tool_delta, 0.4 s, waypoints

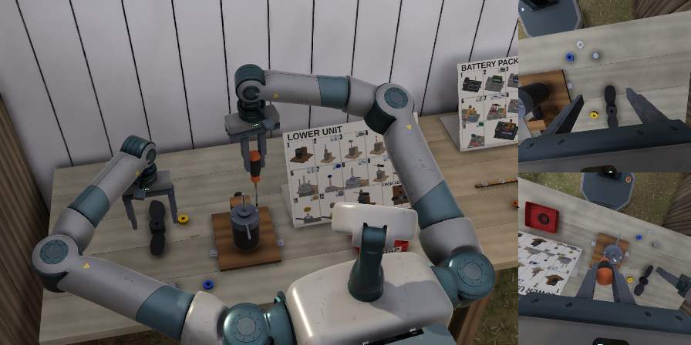R -47 1101 1153, 0 100 0, -94 0 -33, 29. L -327 1260 1100, 0 100 0, -98 0 -18, 98. Camera 2287, -2 70 71, 100 3 0

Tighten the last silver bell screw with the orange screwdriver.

R500500520500500500472 L500500500
